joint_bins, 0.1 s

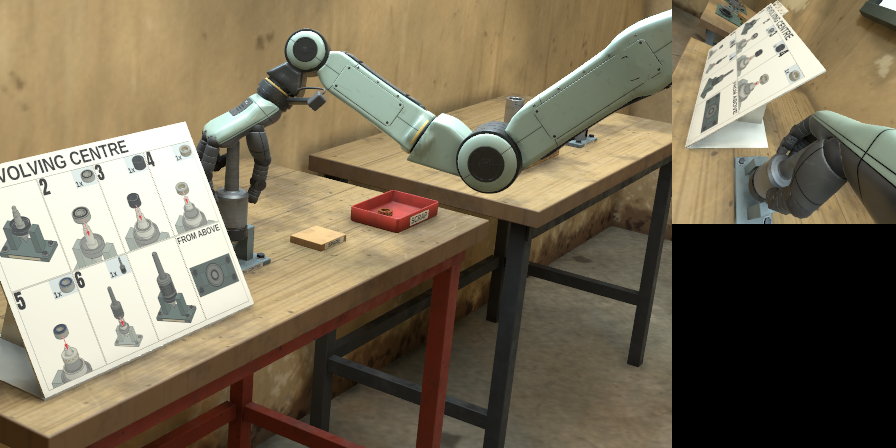R joints 0 40 78 21 -87 -32, 778 90 952, 0 0 -100, 80 60 0, 48, tips 19 22 149, 31 89 150, 8 89 149, -14 50 68. Torso joints 626. Camera 74 1704 1500, 29 -90 -32, -94 -33 7

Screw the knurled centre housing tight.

123 124 136 108 130 158 73 128 128 128 128 128 128 128 128 128 128 128 128 128
